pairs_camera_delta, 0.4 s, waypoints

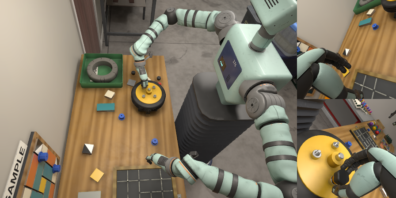R -31 -88 1135, -9 55 83, 29 81 -51, 31, tips 13 17 104, 20 62 105, 6 61 105. L 38 267 787, -8 56 82, 86 46 -23, 47, tips 13 -9 105, 20 -69 106, 6 -69 105. Base. Camera 1898, 9 -56 -83

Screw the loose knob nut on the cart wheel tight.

R: position x=+1 y=+1 z=-2 rotation rx=+4.4 ry=-28.3 rz=-42.7 grip=-1 thumb thumb_x=+0 thumb_y=+0 thumb_z=+0 index index_x=+0 index_y=+0 index_z=+0 middle middle_x=+0 middle_y=+0 middle_z=+0 | L: position x=+0 y=+0 z=+0 grip=+1 thumb thumb_x=+0 thumb_y=+0 thumb_z=+0 index index_x=+0 index_y=+0 index_z=+0 middle middle_x=+0 middle_y=+1 middle_z=+0 | base forward=+0 left=+0 turn_left=+0.0
